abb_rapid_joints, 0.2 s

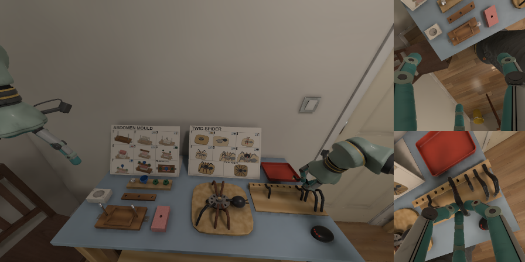R joints 106 74 -113 101 -118 78 -22, 504 -469 154, 31 -1 -95, -84 -48 -27, 10, tips 0 -9 147, 16 9 148, -11 5 146. L joints 147 66 -117 105 -116 140 -105, 368 398 396, 0 0 -100, 0 -100 0, 142, tips 0 82 147, 71 -41 147, -71 -41 147. Torso joints 369. Base. Camera 116 0 629, 87 1 -50, 1 -100 0
T_ROB_R: MoveAbsJ [106.4,73.9,-113.2,101.0,-118.3,77.9,-21.8], vmax, fine, tool0;
T_ROB_R: g_MoveTo 10.5;
T_ROB_R: Set_thumb [0.0,-9.4,146.7];
T_ROB_R: Set_index [16.0,9.3,147.8];
T_ROB_R: Set_middle [-10.6,5.3,146.1];
T_ROB_L: MoveAbsJ [147.1,66.0,-117.5,105.5,-116.0,139.9,-105.2], vmax, fine, tool0;
T_ROB_L: g_MoveTo 142.1;
T_ROB_L: Set_thumb [0.0,82.0,146.6];
T_ROB_L: Set_index [71.1,-41.0,146.5];
T_ROB_L: Set_middle [-71.1,-41.0,146.5];
Set_torso [369.2];
Set_base [0.0,0.0,0.0];

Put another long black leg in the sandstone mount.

T_ROB_R: MoveAbsJ [106.5,73.1,-113.0,107.5,-119.7,79.1,-21.1], vmax, fine, tool0;
T_ROB_R: g_MoveTo 0.0;
T_ROB_R: Set_thumb [0.0,-7.0,145.5];
T_ROB_R: Set_index [10.9,4.8,145.5];
T_ROB_R: Set_middle [-9.4,5.5,145.8];
